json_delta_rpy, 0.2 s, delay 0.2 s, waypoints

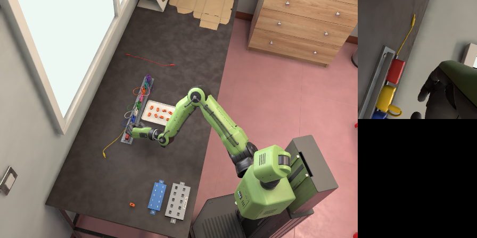R 516 -552 83, 19 -93 -32, 98 19 3, 10, tips 17 30 106, 17 65 108, 6 44 74, -10 40 66. Base. Camera 633 409 1669, -19 -50 -84, -97 25 7

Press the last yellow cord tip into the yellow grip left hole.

{"arm": {"position": {"x": -0.1, "y": 13.1, "z": 14.0}, "rotation": {"roll": 2.4, "pitch": -1.5, "yaw": 1.2}, "grip": 0.11, "thumb": {"thumb_x": 0.1, "thumb_y": -0.4, "thumb_z": 0.5}, "index": {"index_x": -0.1, "index_y": -0.5, "index_z": -0.1}, "middle": {"middle_x": -0.3, "middle_y": 0.2, "middle_z": -0.7}, "ring": {"ring_x": -0.3, "ring_y": -0.1, "ring_z": -0.5}}}
